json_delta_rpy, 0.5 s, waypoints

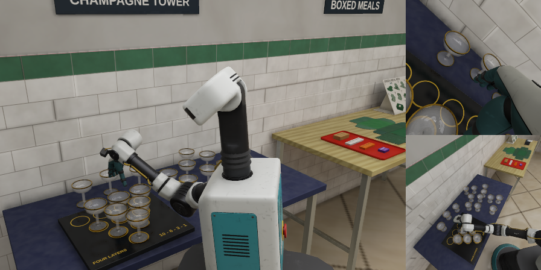R 593 -479 174, 0 0 -100, 82 -57 0, 96, tips 15 -12 123, 21 106 124, 4 107 126, -12 107 122, -28 101 104. Base. Camera -69 692 825, 23 -91 -33, -97 -25 0

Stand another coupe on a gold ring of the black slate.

{"arm": {"position": {"x": -32.7, "y": -104.9, "z": -9.3}, "rotation": {"roll": 0.0, "pitch": -0.1, "yaw": 7.1}, "thumb": {"thumb_x": 0.0, "thumb_y": 0.7, "thumb_z": 0.2}, "index": {"index_x": -0.1, "index_y": 0.0, "index_z": 0.0}, "middle": {"middle_x": 0.0, "middle_y": 0.7, "middle_z": -0.5}, "little": {"little_x": -0.9, "little_y": 3.8, "little_z": -2.4}}}
